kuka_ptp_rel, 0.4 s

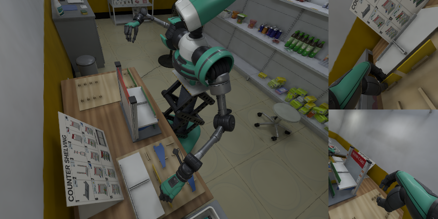R joints 124 139 -95 134 130 -63 -35, 300 -353 1091, 33 41 -85, 75 43 50, 24, tips 15 27 124, 24 66 125, 6 66 125, -10 41 66, -21 39 60. L joints -3 35 27 95 -143 55 158, 456 559 786, 9 26 -96, -99 -2 -10, 0, tips 15 -42 124, 24 -54 126, 6 -55 125, -10 -40 61, -21 -40 55. Torso joints 248. Base. Camera 606 669 1582, -36 -56 -75, -89 45 9

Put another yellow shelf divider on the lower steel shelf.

R: PTP_REL {A1 0.04, A2 -0.01, A3 0.09, A4 -0.01, A5 0.05, A6 -0.06, A7 0.05}
R: GRIP(23.2)
L: PTP_REL {A1 0.00, A2 0.58, A3 0.77, A4 1.49, A5 0.28, A6 1.80, A7 0.58}
L: SET_ring({ring_x 0.1, ring_y -0.4, ring_z -2.6})
L: SET_little({little_x -0.8, little_y -0.6, little_z -2.4})
